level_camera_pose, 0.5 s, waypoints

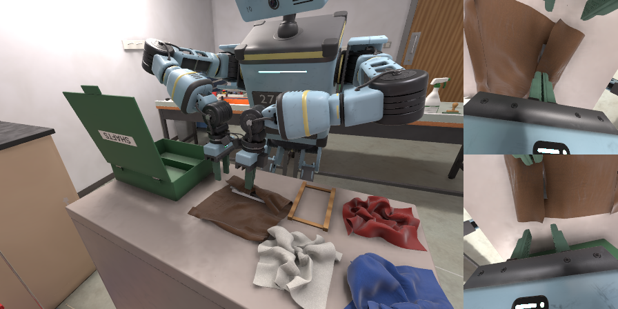R -51 374 623, 0 100 0, -53 0 -85, 40. L 36 375 552, -10 100 -2, 54 7 84, 2. Base. Camera 420, -2 44 90, 100 5 0
R487593406500600500447500415040 L509594388490600498554507584002 B500500500

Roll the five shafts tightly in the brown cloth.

L508595386491600498554506584022
